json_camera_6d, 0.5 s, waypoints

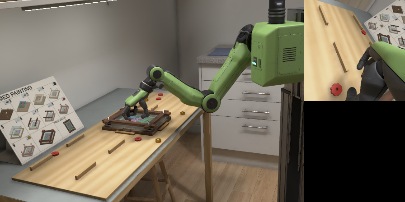R -67 85 1558, 7 95 30, -96 15 -25, 27, tips 16 18 107, 16 76 107, 6 44 74, -10 40 66. Base. Camera 648, -7 -95 -30
{"arm": {"position": [-0.067, 0.085, 1.558], "rotation": [0.283, 0.269, -0.921, -0.956, 0.153, -0.249], "gripper": 0.027, "thumb": [0.016, 0.018, 0.107], "index": [0.016, 0.076, 0.107], "middle": [0.006, 0.044, 0.074], "ring": [-0.010, 0.040, 0.066]}, "base": [0.000, 0.000, 0.000]}

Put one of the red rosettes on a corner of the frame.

{"arm": {"position": [-0.062, 0.153, 1.579], "rotation": [0.282, 0.271, -0.920, -0.957, 0.153, -0.248], "gripper": 0.026, "thumb": [0.016, 0.017, 0.106], "index": [0.016, 0.076, 0.107], "middle": [0.006, 0.044, 0.074], "ring": [-0.010, 0.040, 0.066]}, "base": [0.000, 0.000, 0.000]}
